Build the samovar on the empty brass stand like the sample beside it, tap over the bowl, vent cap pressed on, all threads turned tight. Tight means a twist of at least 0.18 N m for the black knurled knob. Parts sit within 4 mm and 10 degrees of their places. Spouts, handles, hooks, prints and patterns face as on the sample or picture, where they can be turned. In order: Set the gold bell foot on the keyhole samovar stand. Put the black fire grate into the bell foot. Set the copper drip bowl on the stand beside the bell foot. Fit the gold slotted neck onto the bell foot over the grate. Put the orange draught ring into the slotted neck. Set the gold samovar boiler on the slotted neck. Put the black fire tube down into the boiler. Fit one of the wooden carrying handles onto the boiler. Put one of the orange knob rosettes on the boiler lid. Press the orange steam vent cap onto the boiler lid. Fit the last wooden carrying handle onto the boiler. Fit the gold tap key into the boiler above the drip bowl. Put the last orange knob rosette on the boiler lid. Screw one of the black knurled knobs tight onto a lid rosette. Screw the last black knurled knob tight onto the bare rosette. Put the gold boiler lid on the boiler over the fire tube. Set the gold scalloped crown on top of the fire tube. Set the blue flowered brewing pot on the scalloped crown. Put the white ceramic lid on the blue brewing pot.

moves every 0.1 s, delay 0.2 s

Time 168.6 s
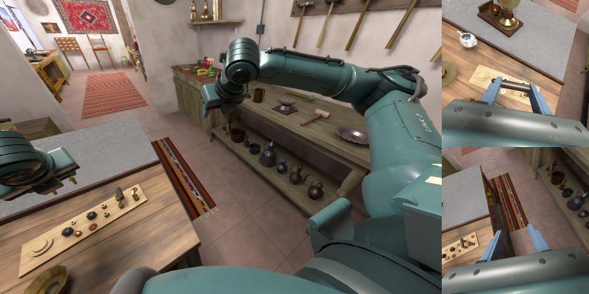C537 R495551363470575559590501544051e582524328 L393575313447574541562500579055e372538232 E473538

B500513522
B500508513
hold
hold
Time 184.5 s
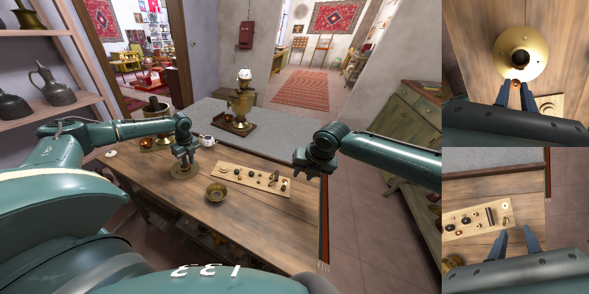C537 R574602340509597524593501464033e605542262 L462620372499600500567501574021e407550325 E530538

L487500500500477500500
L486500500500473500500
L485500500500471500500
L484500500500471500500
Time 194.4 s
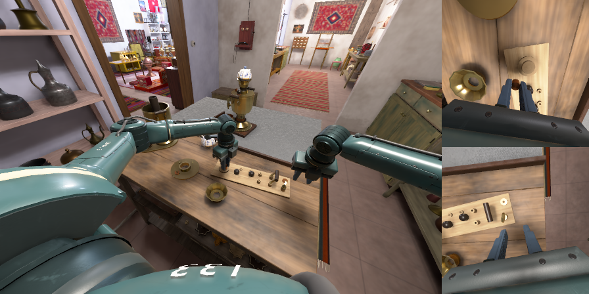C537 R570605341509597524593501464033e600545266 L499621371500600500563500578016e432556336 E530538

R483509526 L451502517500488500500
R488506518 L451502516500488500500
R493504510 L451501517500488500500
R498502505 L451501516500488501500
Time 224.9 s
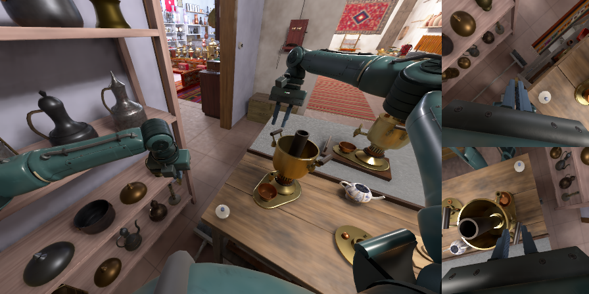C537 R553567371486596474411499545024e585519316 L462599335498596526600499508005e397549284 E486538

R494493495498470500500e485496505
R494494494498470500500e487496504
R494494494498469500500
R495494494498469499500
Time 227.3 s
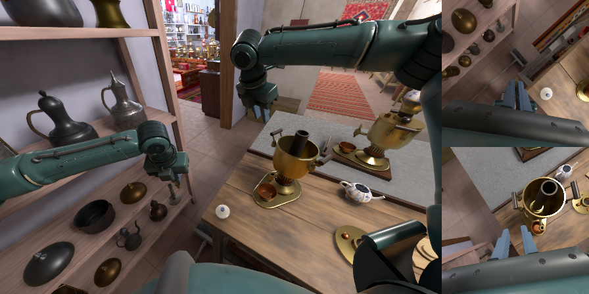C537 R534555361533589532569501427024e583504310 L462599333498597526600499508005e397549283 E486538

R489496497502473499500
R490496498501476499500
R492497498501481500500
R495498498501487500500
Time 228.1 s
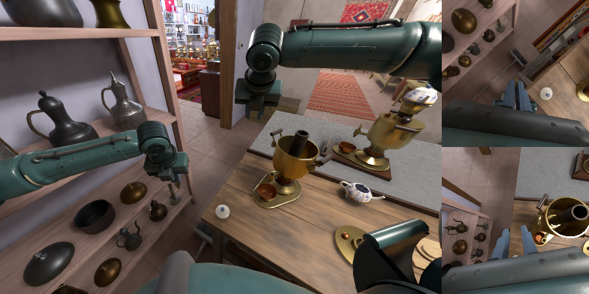C537 R527552359510587549598501480024e591506307 L462599333498597526600500509005e397549283 E486538

B499499499
B495496492
B488491480
B480485466
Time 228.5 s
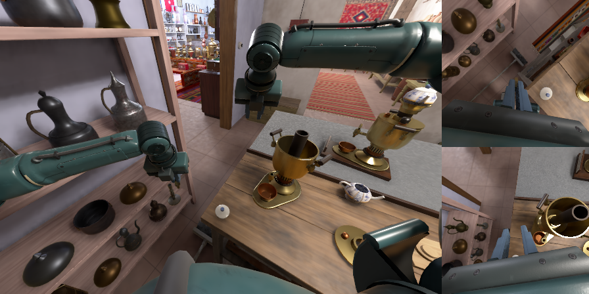C537 R527552359510587549598500479024e592506307 L462599333499597526600499508005e397549283 E486538

B472479452
B466474442
B461471435
B458470431
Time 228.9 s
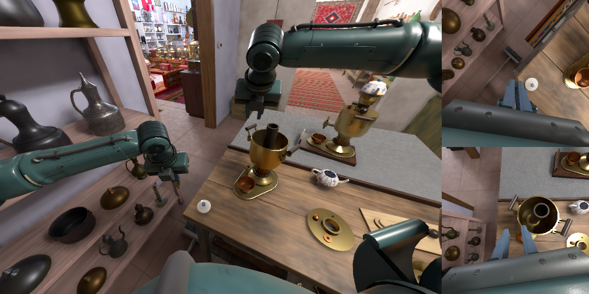C537 R527552359510587549598500479024e592506307 L462599333499597526600499508005e397549283 E486538

B458470429
B459470431
B462472436
B467476444
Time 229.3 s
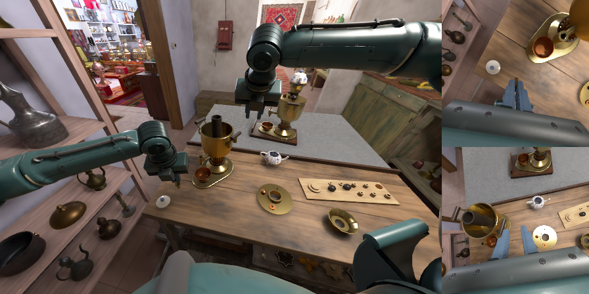C537 R527552359509587549598501479024e587506311 L462599333498597526600500509005e393549282 E486538

B474481455
B481486467
B489491481
B498497491
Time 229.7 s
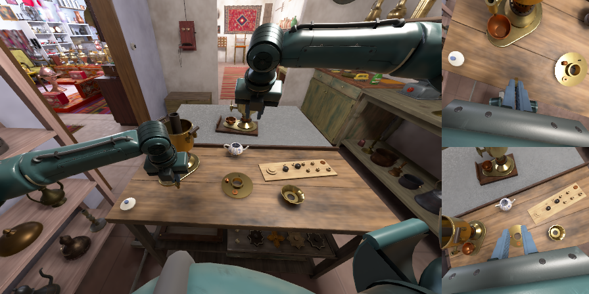C537 R527552359509587549598501480024e591506307 L462599333498597526600500509005e397549284 E486538

B508499486
B517498469
B524496452
B528495442
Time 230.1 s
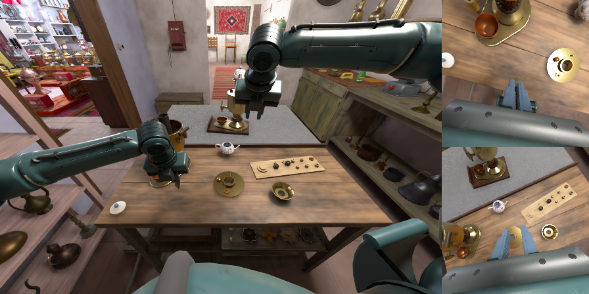C537 R527552359510587549598501479024e592506307 L462599333499597526600499509005e397549284 E486538

B528494441
B526495447
B520496459
B511498477
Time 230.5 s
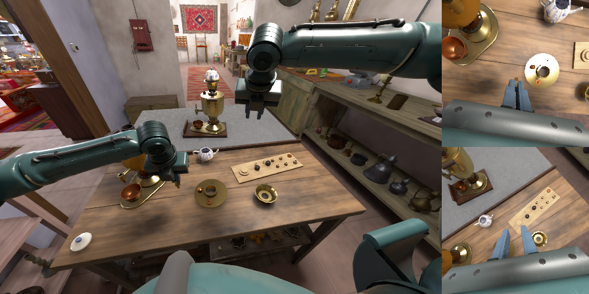C537 R527552359510587549598501479024e591506307 L462599333498597526600500508005e397549283 E486538

hold
hold
hold
hold
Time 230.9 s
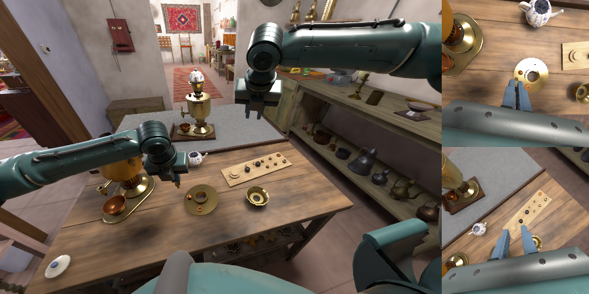C537 R527552359510587549598501479024e591506307 L462599333498597526600500509005e397549284 E486538

hold
hold
R503504502500501500516 L495499498500498500500
R508510506500502500500 L489498496500495500500
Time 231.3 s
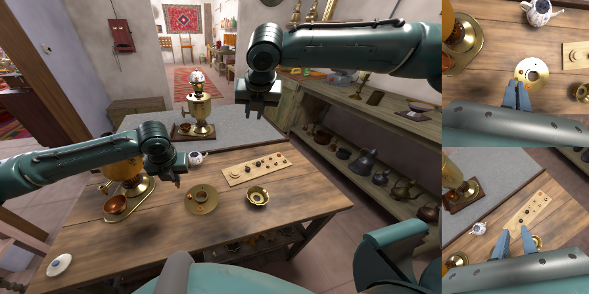C537 R527552359510587549598501479024e591506307 L462599333498597526600499509005e397549283 E486538

R514518512500503500500 L479496494500492500500
R521526517500505500500 L469494491500488500500
R526533520500506500500 L461493488500484500500
R529536523500507500500 L457493486499482500500
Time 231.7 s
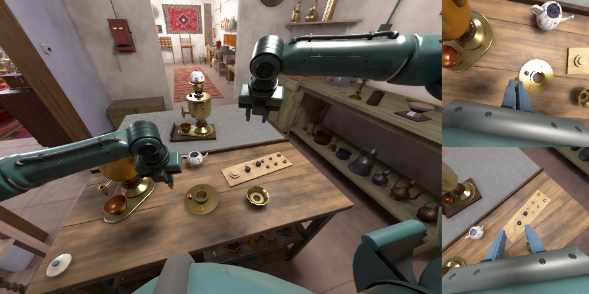C537 R533560364512587548597501474040e594511308 L453597331495597526598499521005e391548279 E486538

R530538524500507500500e507516502 L455492485499482500500
R530538524500507500500 L454492485500482501500
R530538524501507500500 L455493485500481501500
R530538524501507500500 L455493485499481500500
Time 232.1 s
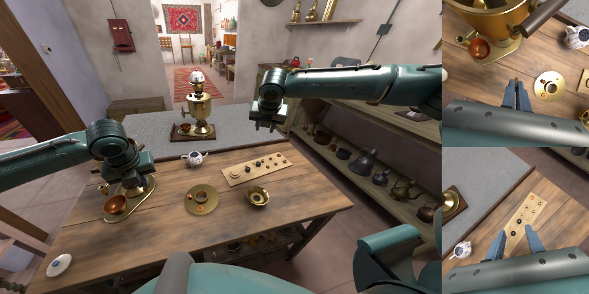C537 R545577375517587546593501464040e598519309 L433594324488597523588499547005e380546266 E486538

R530538524500508500500 L454492485499482500500
R529538524500508500500 L455492485500482501500
R530538524501507500500e494514507 L455492486500481500500
R530538524501507500500e493516507 L455492485500481500500e489492469
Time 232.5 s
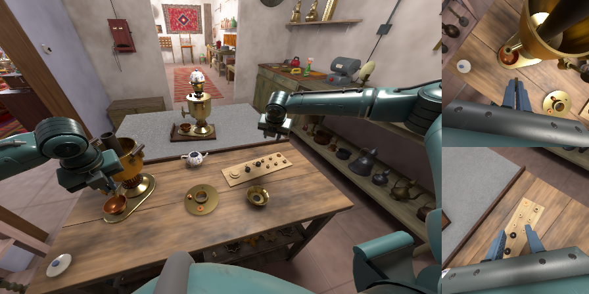C537 R559594386522587544588501453040e598527311 L413590317482597519571500570005e372545253 E486538

R529537524500507500500e490519509 L455492485499482501500
R529537523500507500500 L455492485499482501500
R526534521501506500500 L455492485500481500500
R522528518501505500500 L456492485500482500500
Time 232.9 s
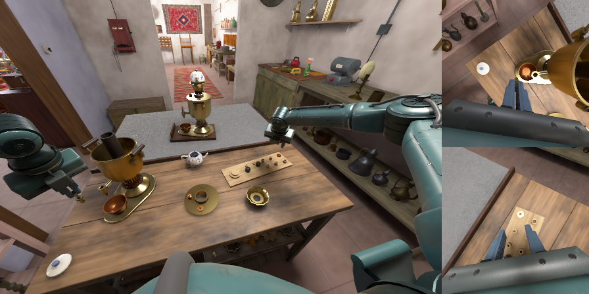C537 R572611396527587541582501443040e593535315 L393587311477597512549500587005e367542240 E486538

R515519513501504500500 L460493486500484500500
R508512508 L466494489500486500500
R503505503500501500500 L477496492500490501500
R501501501 L486497495500494501500
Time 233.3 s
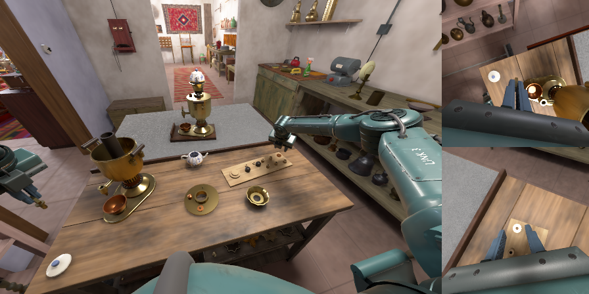C537 R579620402529587540579502439040e589542317 L375584305476597506525500597005e366541231 E486538

L493498498
L498499500500499500500
L500500500
hold
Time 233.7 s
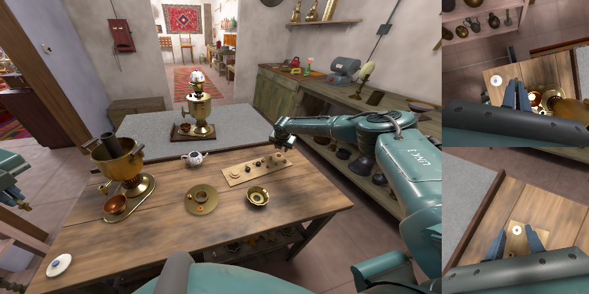C537 R580620403529587540579502438040e589543317 L371583303475597505520500598005e366541229 E486538

hold
R501504502
R502510503
R502519504
R502524504
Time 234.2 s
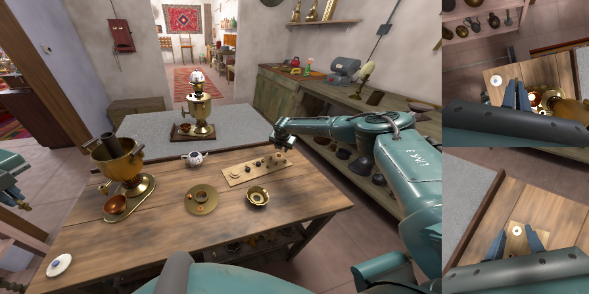C537 R580622403529587540579502438040e588544318 L371583303475597505520500598005e366541229 E486538

R501521502
R500514501
hold
R500502500
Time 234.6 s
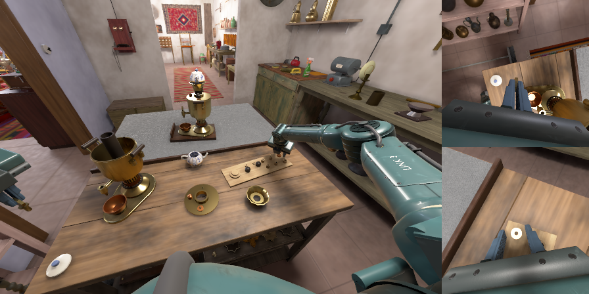C537 R581631405529587540579502438040e584550319 L371583303475597505520500598005e366541229 E486538

hold
R501500500500500500460
hold
hold
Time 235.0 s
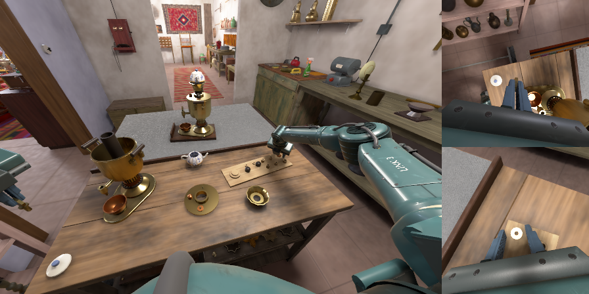C537 R581632405529587540579502438035e584550319 L371583303475597505520500598005e366541229 E486538

hold
hold
hold
hold
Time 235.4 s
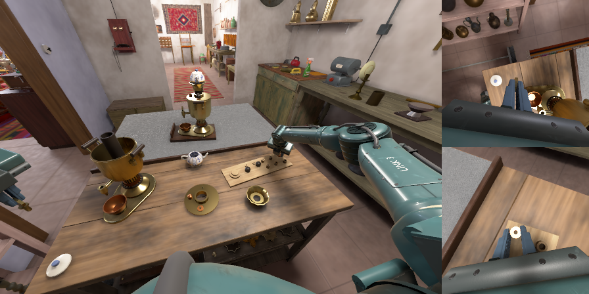C537 R581631405529587540579502438021e584550319 L371583303475597505520500598005e366541229 E486538

hold
R500494500 L497500498
R499488499 L494500495
R494482496500498500500e508484498 L488500489
R487479493500496500500e509480498 L483500485
R475480485500493500500 L480500484
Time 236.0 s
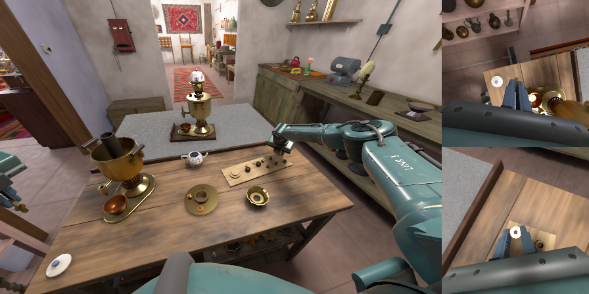C537 R580627404529587540579502439021e586547318 L368583301475597505520500598005e365541226 E486538

R463483478500489500500 L481500485
R457486474500488500500 L487500488
R454488473499488500500 L492500493
R453491473499487500500e500487499 L496500497
